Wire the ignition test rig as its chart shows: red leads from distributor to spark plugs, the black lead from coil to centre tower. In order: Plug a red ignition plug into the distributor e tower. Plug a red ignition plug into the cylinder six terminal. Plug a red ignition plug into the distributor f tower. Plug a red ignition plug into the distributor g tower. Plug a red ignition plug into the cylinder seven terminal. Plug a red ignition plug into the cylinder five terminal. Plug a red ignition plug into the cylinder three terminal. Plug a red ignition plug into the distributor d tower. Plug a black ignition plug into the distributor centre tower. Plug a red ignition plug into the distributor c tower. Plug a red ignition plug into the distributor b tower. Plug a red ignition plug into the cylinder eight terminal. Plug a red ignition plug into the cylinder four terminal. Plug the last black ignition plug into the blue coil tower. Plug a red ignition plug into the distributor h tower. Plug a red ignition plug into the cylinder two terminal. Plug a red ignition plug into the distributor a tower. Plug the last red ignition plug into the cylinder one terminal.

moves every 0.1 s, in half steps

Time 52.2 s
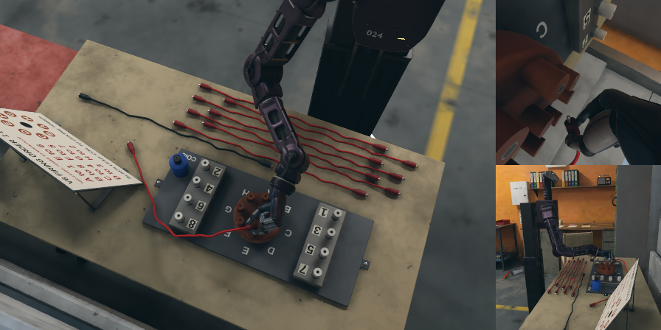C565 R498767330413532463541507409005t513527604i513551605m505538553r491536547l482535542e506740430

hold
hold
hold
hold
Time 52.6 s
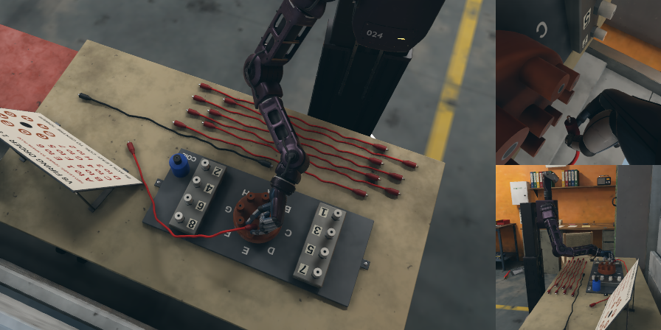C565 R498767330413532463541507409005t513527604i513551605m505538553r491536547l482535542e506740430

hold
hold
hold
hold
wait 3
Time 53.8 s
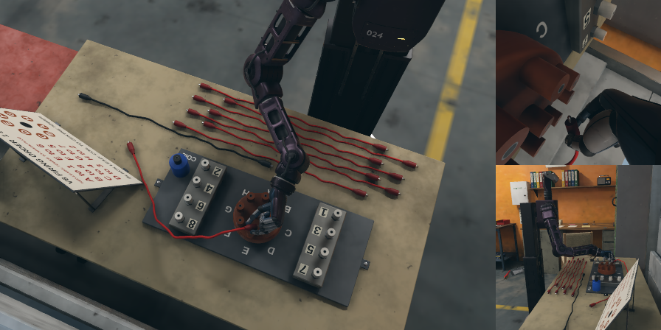C565 R498767330413532463541507409005t513527604i513551605m505538553r491536547l482535542e506740430

hold
hold
hold
hold
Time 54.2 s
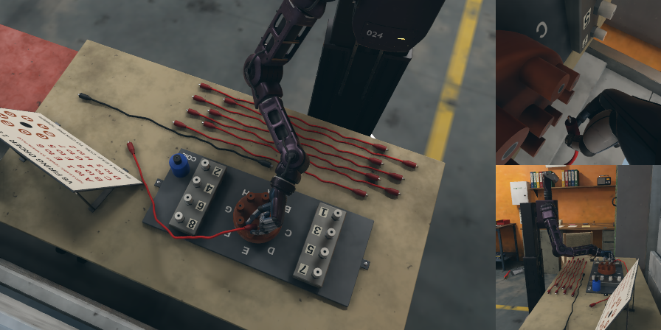C565 R498767330413532463541507409005t513527604i513551605m505538553r491536547l482535542e506740430

hold
hold
hold
hold
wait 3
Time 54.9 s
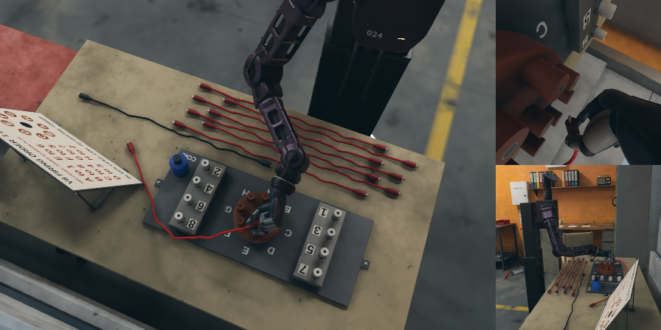C565 R498767330413532463541507409005t513527604i513551605m505538553r491536547l482535542e506740430

Rt502512496i501490497
hold
hold
hold
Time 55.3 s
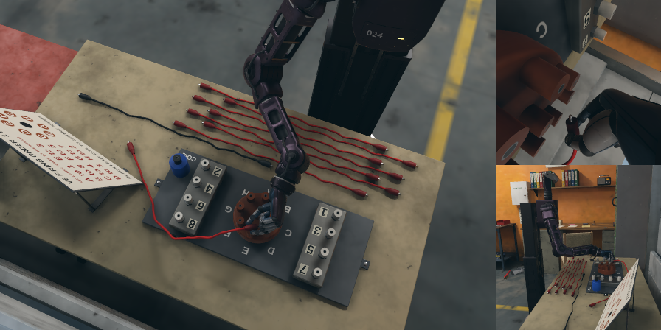C565 R498767330413532463541507409005t514528604i513552605m505538553r491536547l482535542e506740430

hold
hold
hold
hold
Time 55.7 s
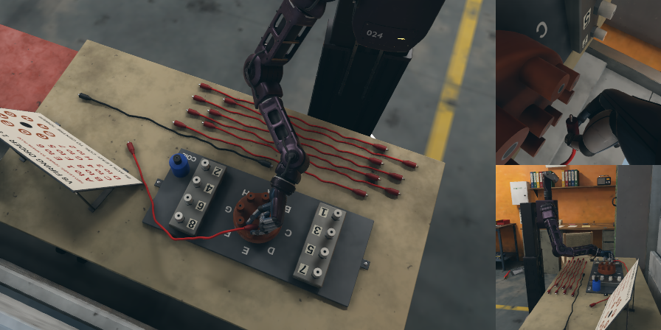C565 R498767330413532463541507409005t514528604i513552605m505538553r491536547l482535542e506740430

hold
hold
hold
hold
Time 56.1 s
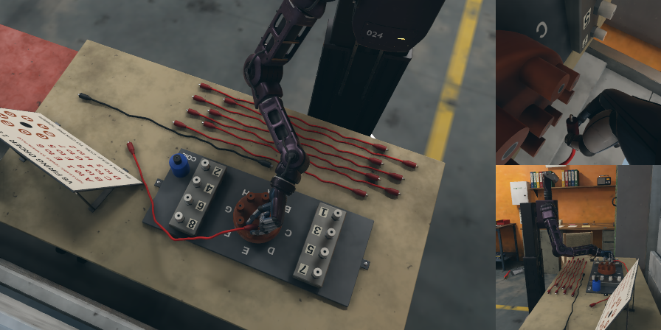C565 R498767330413532463541507409005t514528604i513552605m505538553r491536547l482535542e506740430

hold
hold
hold
hold
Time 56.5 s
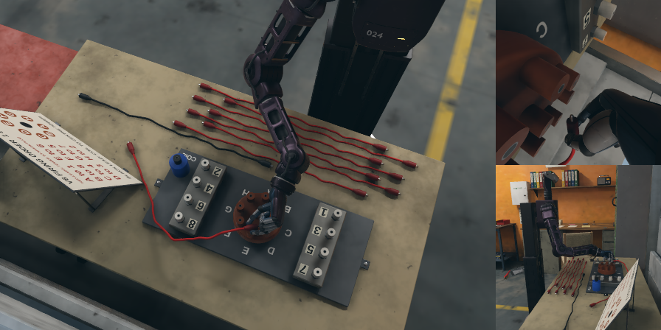C565 R498767330413532463541507409005t514528604i513552605m505538553r491536547l482535542e506740430

hold
hold
hold
hold
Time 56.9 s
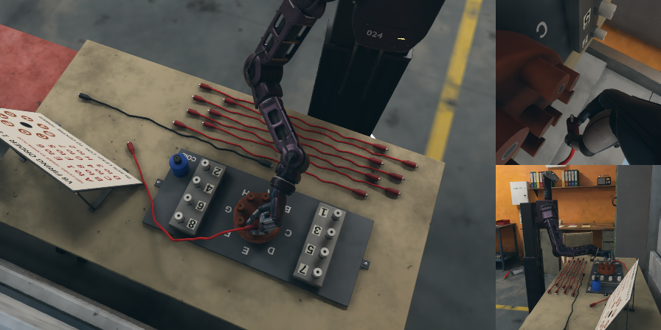C565 R498767330413532463541507409005t514528604i513552605m505538553r491536547l482535542e506740430

hold
hold
hold
Rt500511497i502488497
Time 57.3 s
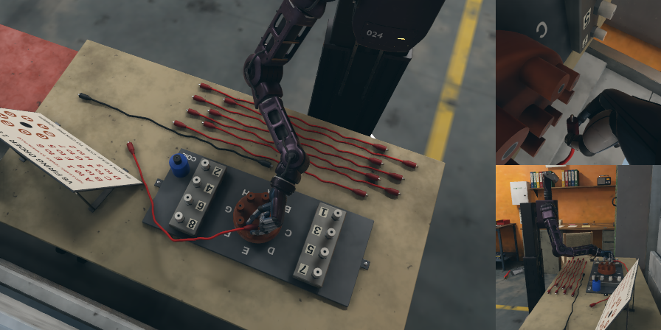C565 R498767330413532463541507409005t514528604i513552605m505538553r491536547l482535542e506740430

hold
hold
hold
hold
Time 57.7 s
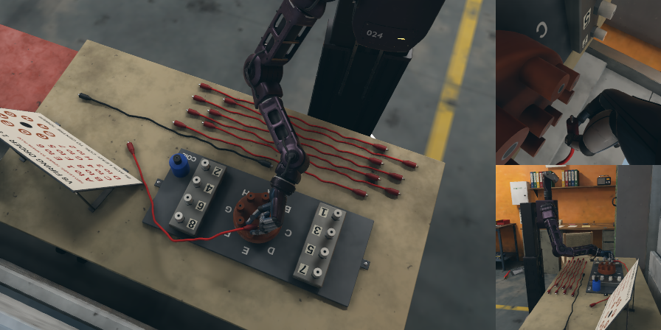C565 R498767330413532463541507409005t513527604i513552606m505538553r491536547l482535542e506740430

hold
hold
hold
hold
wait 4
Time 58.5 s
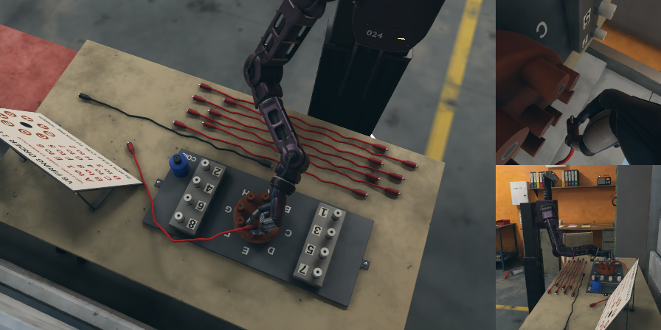C565 R498767330413532463541507409005t513527604i513552606m505538553r491536547l482535542e506740430

hold
hold
hold
hold
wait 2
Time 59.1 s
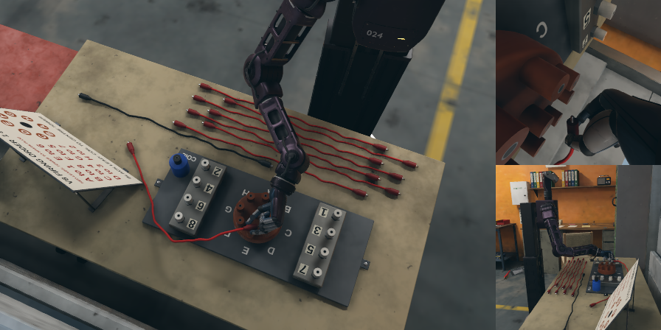C565 R498767330413532463541507409005t513527604i513552606m505538553r491536547l482535542e506740430

hold
hold
hold
hold
hold
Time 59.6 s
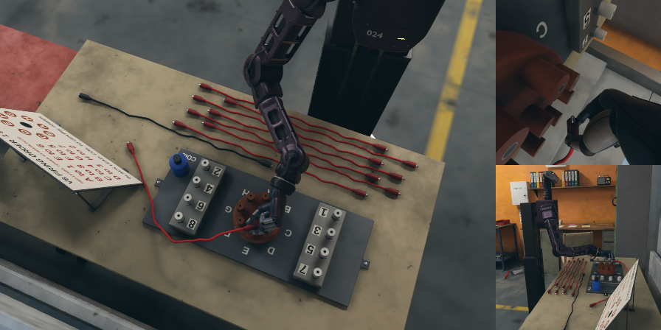C565 R498767330413532463541507409005t513527604i513552606m505538553r491536547l482535542e506740430

hold
hold
hold
hold
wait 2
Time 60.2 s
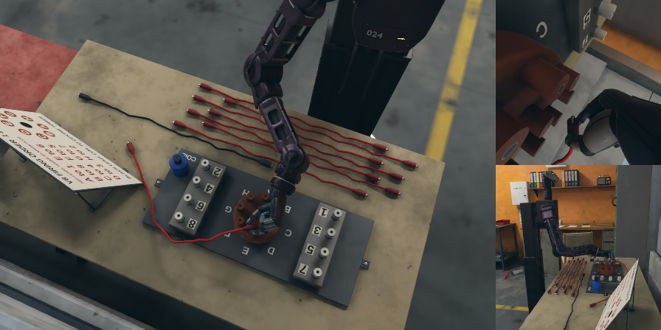C565 R498767330413532463541507409005t513527604i513552606m505538553r491536547l482535542e506740430

hold
hold
hold
hold
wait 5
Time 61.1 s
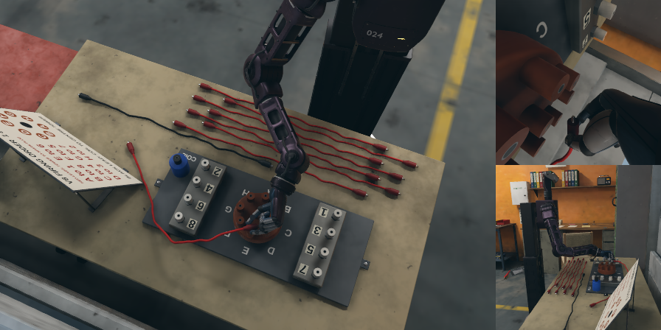C565 R498767330413532463541507409005t513527604i513552606m505538553r491536547l482535542e506740430

hold
hold
hold
Rt502512497i501489496
hold
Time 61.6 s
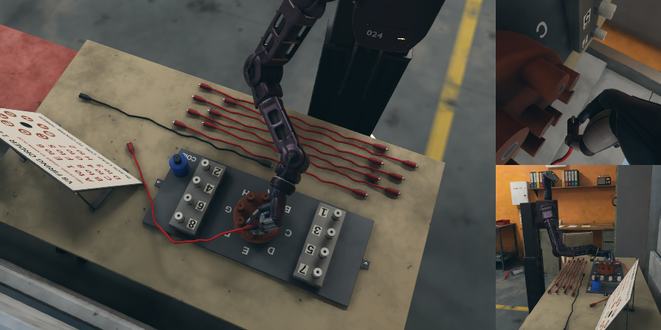C565 R498767330413532463541507409005t513527605i513551605m505538553r491536547l482535542e506740430

hold
hold
hold
hold
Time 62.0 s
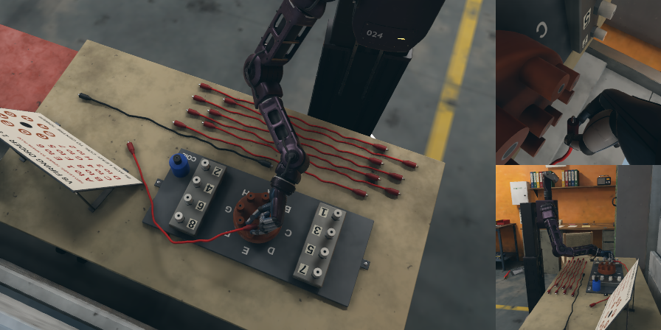C565 R498767330413532463541507409005t514527605i513551605m505538553r491536547l482535542e506740430

hold
hold
hold
hold
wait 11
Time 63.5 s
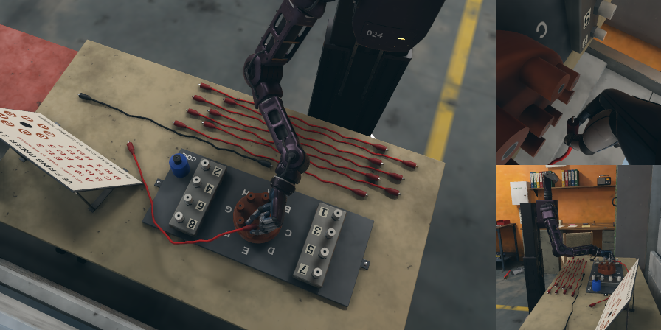C565 R498767330413532463541507409005t514527605i513551605m505538553r491536547l482535542e506740430

hold
hold
Rt500513495
hold
hold
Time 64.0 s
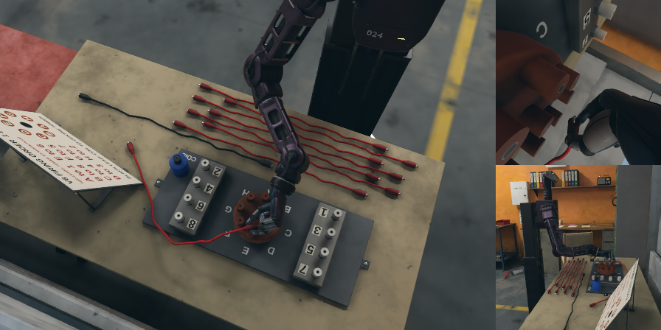C565 R498767330413532463541507409005t513527604i513552605m505538553r491536547l482535542e506740430

hold
hold
hold
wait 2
Rt502512496
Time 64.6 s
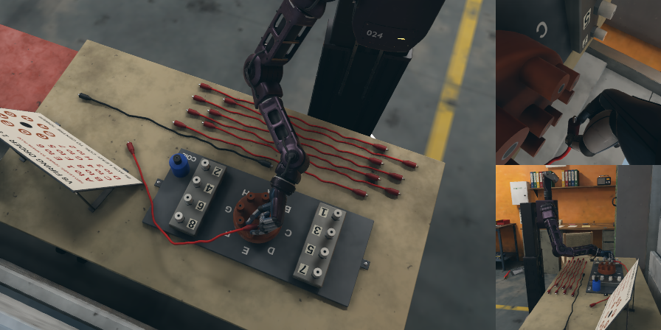C565 R498767330413532463541507409005t513527604i513552605m505538553r491536547l482535542e506740430

hold
hold
hold
hold
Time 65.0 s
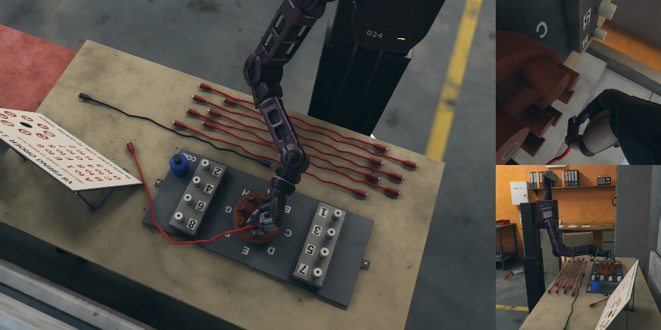C565 R498767330413532463541507409005t514527604i513552605m505538553r491536547l482535542e506740430

hold
hold
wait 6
Rt500511497
hold
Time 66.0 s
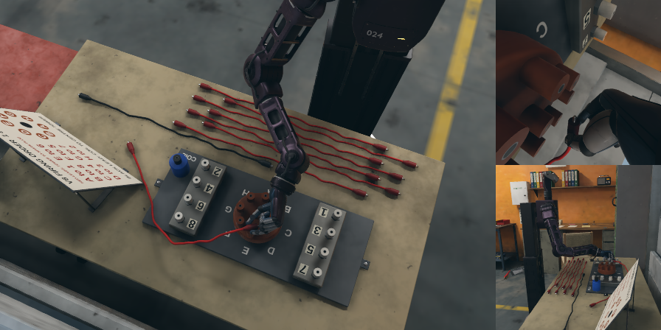C565 R498767330413532463541507409005t513527604i513552605m505538553r491536547l482535542e506740430

hold
hold
hold
hold
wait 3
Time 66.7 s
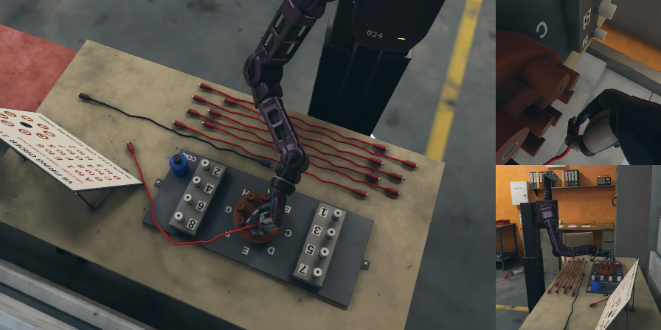C565 R498767330413532463541507409005t513527604i513551605m505538553r491536547l482535542e506740430

hold
hold
Rt502512496
hold
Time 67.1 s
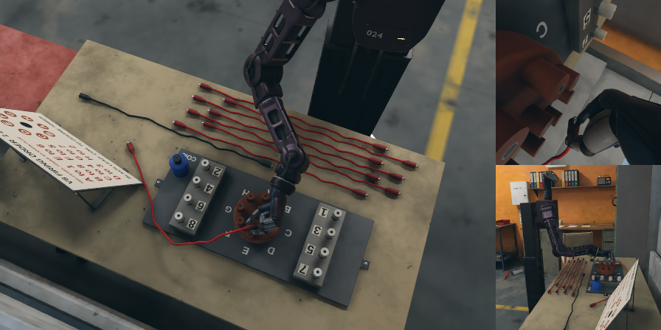C565 R498767330413532463541507409005t513527604i513551605m505538553r491536547l482535542e506740430

hold
hold
hold
hold
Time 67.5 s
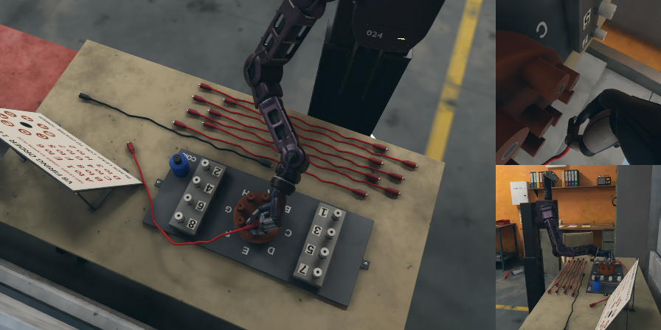C565 R498767330413532463541507409005t513527604i513551605m505538553r491536547l482535542e506740430

hold
hold
hold
hold
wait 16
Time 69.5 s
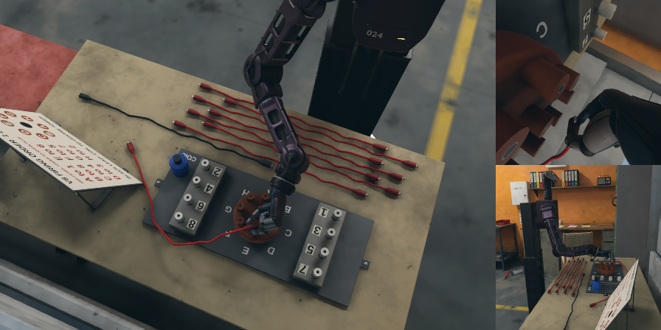C565 R498767330413532463541507409005t513527604i513551605m505538553r491536547l482535542e506740430

hold
hold
hold
hold
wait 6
